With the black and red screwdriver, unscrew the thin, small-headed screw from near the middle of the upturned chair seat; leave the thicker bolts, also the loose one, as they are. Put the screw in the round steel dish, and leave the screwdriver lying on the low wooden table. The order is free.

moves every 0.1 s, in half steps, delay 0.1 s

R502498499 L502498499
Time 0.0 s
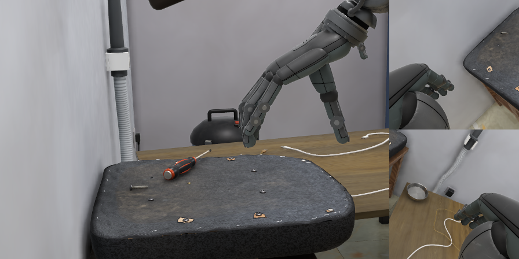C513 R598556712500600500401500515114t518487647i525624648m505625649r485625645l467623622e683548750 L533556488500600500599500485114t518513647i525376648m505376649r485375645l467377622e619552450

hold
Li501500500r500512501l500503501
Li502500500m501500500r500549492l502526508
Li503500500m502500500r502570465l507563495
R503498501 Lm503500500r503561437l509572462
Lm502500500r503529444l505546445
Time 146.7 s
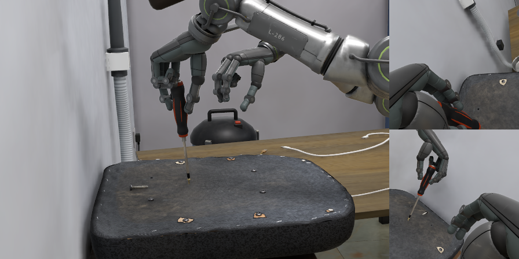C513 R518571635467587464422453458044t518524648i528586649m508586649r488548579l474547571e627578675 L487560576490599503572509431023t518467648i528427649m508424649r489452579l475453571e584539530

L503500501t503472490i498511496m499514494l501500497
L503502501t502475492r500500496l501499497
L504504499500488500500t501482495i499507498m500511496r500500497l501499497
L509506494501460497500t501482494i499508498m500512495r500500497
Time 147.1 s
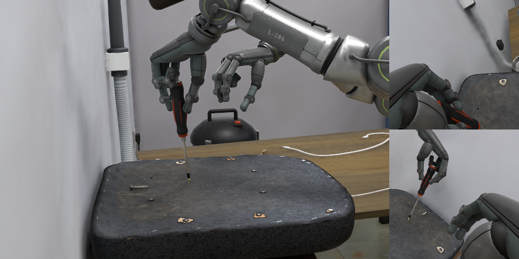C513 R518571635467587464422453458044t518524648i528586649m508586649r488548579l474547571e627578675 L487560576490599503572509431019t518463647i528427648m507425650r489452575l475453567e584539530

L511508491503434497500t502478493m500513495r500500497l500500497
L513510490503416497500t502476492i499510497m499514494r500499497
L514510488504404499500t504474491m499515494r499499497l500499497
L519510488506396498500r499499497l500499497
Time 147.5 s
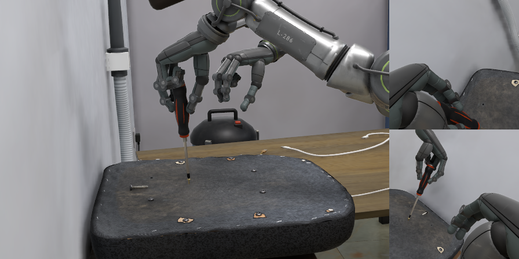C513 R518571635467587464422453458044t518524648i528586649m508586649r488548579l474547571e627578675 L488560574491600501590509457019t516463648i528429648m508425649r489452571l475452564e586545532

L524510490506388498500i498508497
L528510495506384500500r500499498l500499498
L533510502504382500500
L533510506503382501500
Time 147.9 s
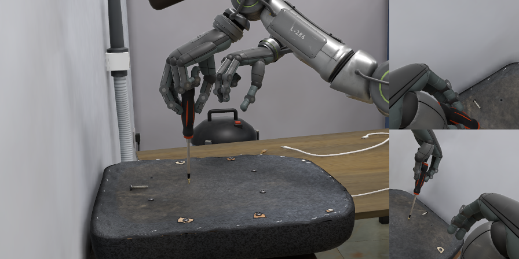C513 R518571635467587464422453458044t518524648i528586649m508586649r488548579l474547571e627578675 L492561573491600500598508519018t516463648i528430648m508425649r488451568l474451561e590550543

L529510508501400502500t506474491r500498499
L521508509498424501500
L515508509497444499500
L512508508499454498500
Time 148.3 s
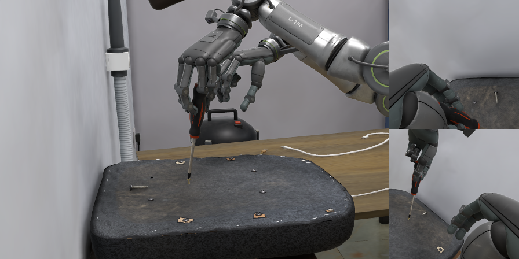C513 R518571635467587464422453458044t518524648i528586649m508586649r488548579l474547571e627578675 L496561574490599497569509572018t516463648i528429648m508425649r488449567l474450560e591542556

L512508508499458498500
L512508508499458498500
L511508506499466498500
hold
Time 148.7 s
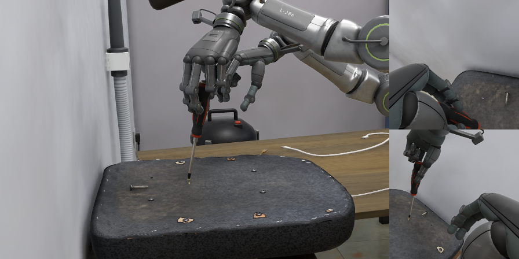C513 R518571635467587464422453458044t518524648i528586649m508586649r488548579l474547571e627578675 L497561575491599495548509587018t516463648i528429648m508425649r488449567l474450560e590530563

Lt507474491
hold
hold
L505508496t506475491m499514494
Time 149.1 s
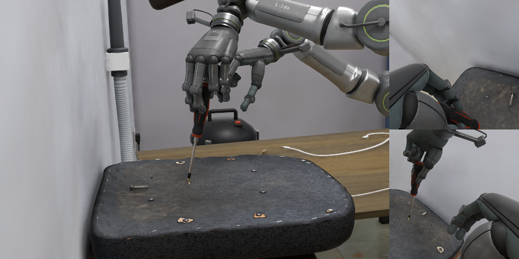C513 R518571635467587464422453458044t518524648i528586649m508586649r488548579l474547571e627578675 L498561576491599494540509591018t517463648i528429648m508425649r488449567l474450560e590524565

L503508492499512498500t503488497i499504499m500507498
L500508489499526498500t499500500i500501500m500501500
L498508486499538498500t500501500i500499500m500499500
L497508486501542497500
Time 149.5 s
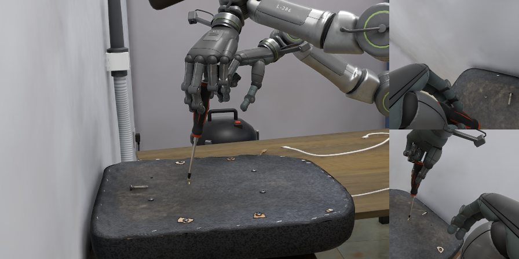C513 R518571635467587464422453458044t518524648i528586649m508586649r488548579l474547571e627578675 L497561576491599494546509588020t517464648i528428648m508425650r488449567l474450560e590529563

L497506486499542498500t501500500i500499500m500499500
L495502487499544498500t500501500i500499500m500499500
L489500489497562499500t499505500i500495500m500494500r500501502l500501501
L482498488497586497500t499506500i499492500m500494499r500502505l500502504
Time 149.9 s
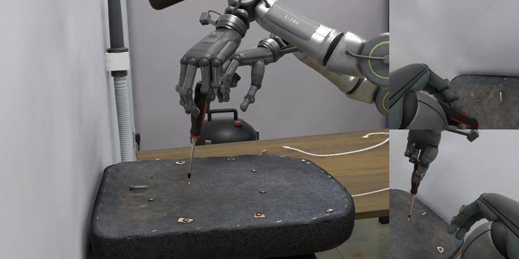C513 R518571635467587464422453458044t518524648i528586649m508586649r488548579l474547571e627578675 L496561574491600496567509574024t518466648i529426649m508423650r488449567l474450560e591541557

L477494490495606498500i499492500l501503505
L474490493495616498500t500501500i500496501m500499500r500503505l501502506
L476488499494616500500m500501500r500501506
L478488505496612501500t501499500r500501505
